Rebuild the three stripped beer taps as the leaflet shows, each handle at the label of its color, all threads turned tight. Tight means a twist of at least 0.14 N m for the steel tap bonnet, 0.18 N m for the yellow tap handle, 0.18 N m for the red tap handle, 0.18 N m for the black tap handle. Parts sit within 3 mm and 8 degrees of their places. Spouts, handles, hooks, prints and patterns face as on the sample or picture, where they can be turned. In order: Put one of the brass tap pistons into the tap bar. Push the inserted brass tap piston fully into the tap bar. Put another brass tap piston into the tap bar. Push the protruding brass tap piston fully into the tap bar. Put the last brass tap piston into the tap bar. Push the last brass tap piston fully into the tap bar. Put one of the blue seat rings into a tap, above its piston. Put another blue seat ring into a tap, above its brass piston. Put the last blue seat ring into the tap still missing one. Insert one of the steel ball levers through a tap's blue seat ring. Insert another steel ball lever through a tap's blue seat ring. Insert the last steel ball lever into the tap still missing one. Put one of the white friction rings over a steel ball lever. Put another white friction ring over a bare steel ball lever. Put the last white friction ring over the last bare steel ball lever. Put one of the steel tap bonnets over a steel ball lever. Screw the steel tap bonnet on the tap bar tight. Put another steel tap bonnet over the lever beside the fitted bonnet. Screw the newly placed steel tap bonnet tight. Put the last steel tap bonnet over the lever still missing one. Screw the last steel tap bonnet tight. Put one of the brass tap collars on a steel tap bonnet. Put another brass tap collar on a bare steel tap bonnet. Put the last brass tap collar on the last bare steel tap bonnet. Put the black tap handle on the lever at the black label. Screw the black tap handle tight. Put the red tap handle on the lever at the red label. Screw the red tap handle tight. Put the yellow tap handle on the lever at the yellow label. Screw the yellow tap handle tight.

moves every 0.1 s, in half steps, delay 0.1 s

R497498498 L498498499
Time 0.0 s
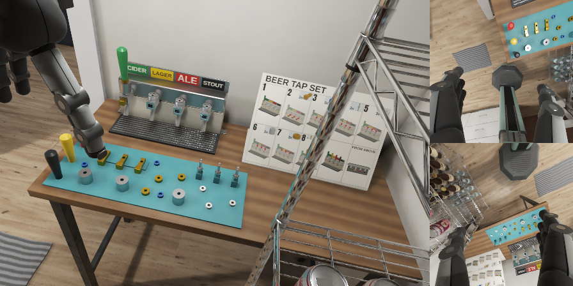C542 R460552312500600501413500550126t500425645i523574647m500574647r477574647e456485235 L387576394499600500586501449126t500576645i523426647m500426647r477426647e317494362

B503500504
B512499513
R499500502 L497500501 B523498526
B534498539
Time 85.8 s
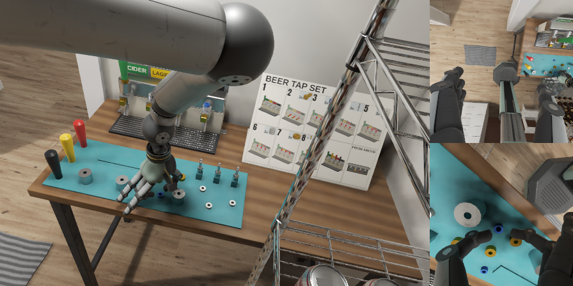C542 R481665378500600500418500442028t500476629i523602629m500522631r477603629e511538337 L357535439499600499599501483126t500576645i523426647m500426647r477426647e302454385

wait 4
R500498500
hold
R499498502
hold
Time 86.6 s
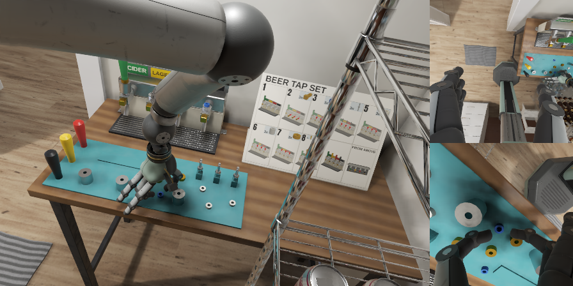C542 R481665378500600500418500442028t500476629i523602629m500522631r477603629e511538337 L357535439499600499599501483126t500576645i523426647m500426647r477426647e302454385

hold
R501510498
R504520501
R503520499
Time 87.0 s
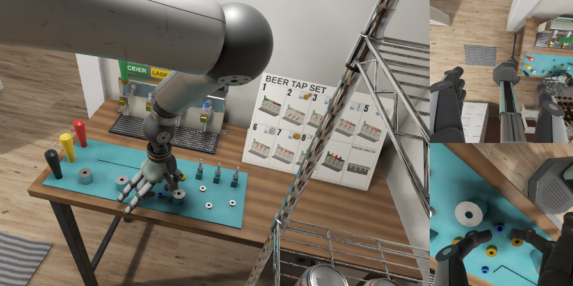C542 R482667379500600500418500442028t500476629i523602629m500522631r477603629e510539338 L357535439499600499599501483126t500576645i523426647m500426647r477426647e302454385

R498514499
R498508499
hold
hold
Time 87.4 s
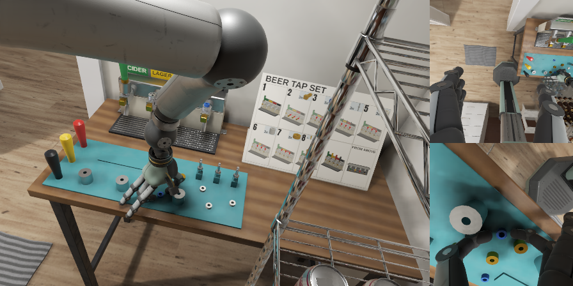C542 R482669379500600500418500442028t500476628i523602629m500522630r477603629e509540338 L357535439499600499599501483126t500576645i523426647m500426647r477426647e302454385

hold
hold
Rt500503501m500497501
Rt500506501m500493501
R497502498t500510501m500490501
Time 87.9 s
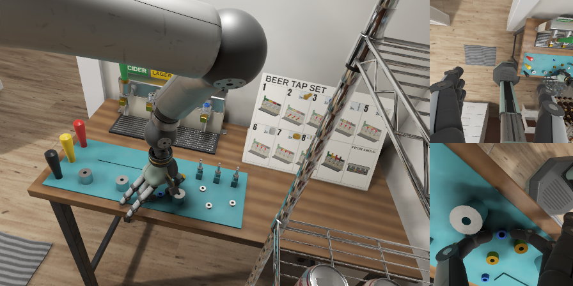C542 R482669379500600500418500442026t500477628i523602629m500521630r477603629e509540338 L357535439499600499599501483126t500576645i523426647m500426647r477426647e302454385

Rt500500501m500499500
Rt500501499i500497503m500497498r500496503
Rt500501498i500494505m500496497r500494505
R500488500t500502499r500494505
